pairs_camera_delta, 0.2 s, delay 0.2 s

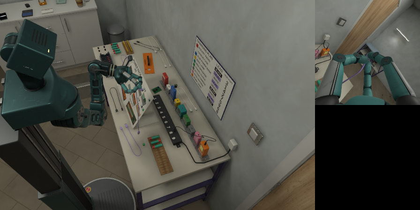R -88 -86 1082, 75 56 -36, -63 42 -66, 1, tips 0 -7 137, 8 5 155, -8 5 136. Base. Camera 1298, 1 -64 -77

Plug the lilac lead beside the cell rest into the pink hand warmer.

position x=+15 y=-51 z=+20 rotation rx=-3.3 ry=-1.7 rz=-4.5 grip=-1 thumb thumb_x=+0 thumb_y=+10 thumb_z=-9 index index_x=-11 index_y=-7 index_z=-6 middle middle_x=+13 middle_y=-8 middle_z=-12 | base forward=+0 left=+0 turn_left=+0.0
